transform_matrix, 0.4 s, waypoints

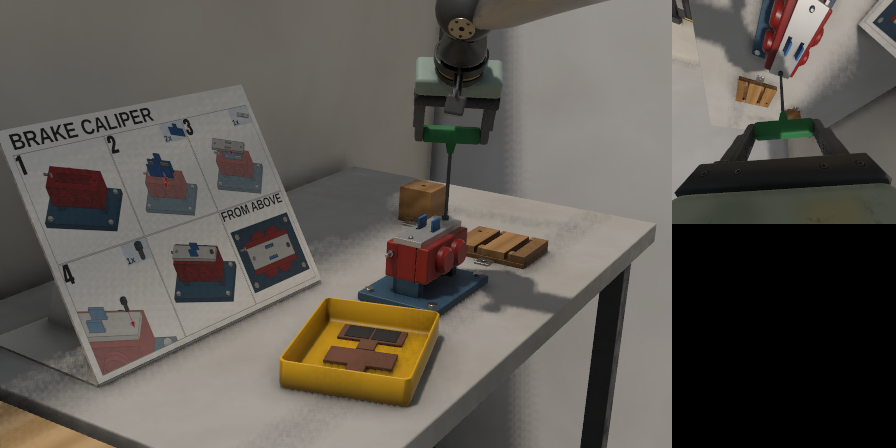R 542 -178 220, 29 -51 -81, 87 49 0, 79. Camera -61 1075 524, 51 -81 -31, -84 -54 4
matrix: -0.394 0.873 0.285 0.542 0.709 0.487 -0.511 -0.178 -0.585 0.001 -0.811 0.220; gripper: 0.079

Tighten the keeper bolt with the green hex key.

matrix: 0.098 0.993 -0.066 0.543 0.814 -0.118 -0.568 -0.178 -0.572 0.001 -0.820 0.220; gripper: 0.069
